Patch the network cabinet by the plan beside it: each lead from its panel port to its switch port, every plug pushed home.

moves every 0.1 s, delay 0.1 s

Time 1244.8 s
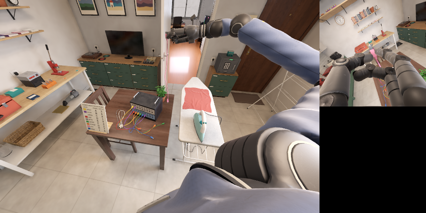C543 R511545443408523532540551576000t500490667i515514677m485475619e664556338

R503530472495498494500
R503531473495497494500
R502531476495497495500
R502533478494498494500e504505491
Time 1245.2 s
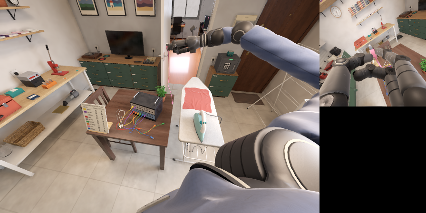C543 R513559433409532528541553574000t500490667i515514677m485475619e667557332

R503535481493498493500e503504495
R502535483493498493500e501503497
R501537486492498493500
R501537488492499493500
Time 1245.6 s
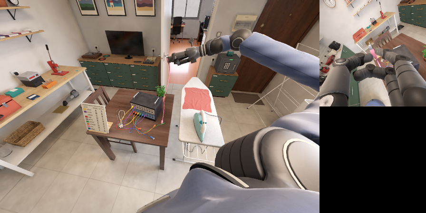C543 R514575425412542522545556569000t500490667i515514677m485475619e668558331

R501540490493499493500
R500538492494499494500
R500536494495499495500
R500533496497500496500
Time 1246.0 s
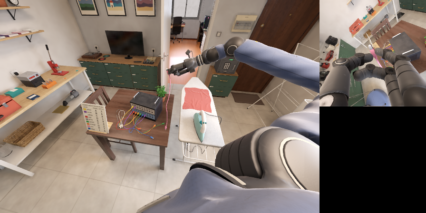C543 R514592422416552516548559564000t500490667i515514677m485475619e667557333

R500527497498500496500
R499521497498500497500
R499512497
R499506497
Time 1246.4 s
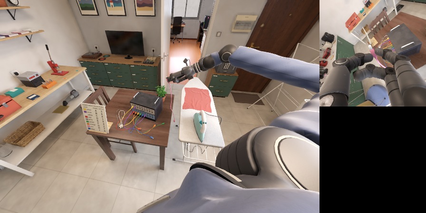C543 R515603421418556514551559562000t500490667i515514677m485475619e666556334

R500502498500500499500
R500500498
hold
hold
